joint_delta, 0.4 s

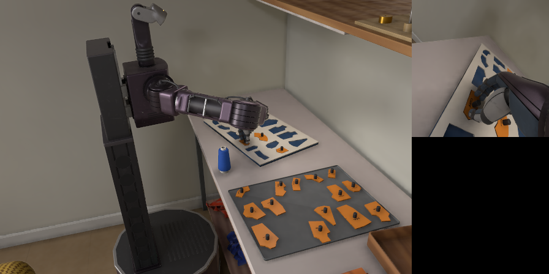R joints 90 53 -114 113 109 -37 -48, 400 -91 28, 0 2 -100, -3 100 2, 25, tips 13 21 105, 20 58 106, 5 58 105, -8 34 55, -18 33 50. Torso joints 568. Base. Camera -91 -1298 782, 22 84 -49, 95 -30 -8

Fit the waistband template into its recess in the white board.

R524518513515513474510501t500500500i500501500m500501500r500500500l500500500
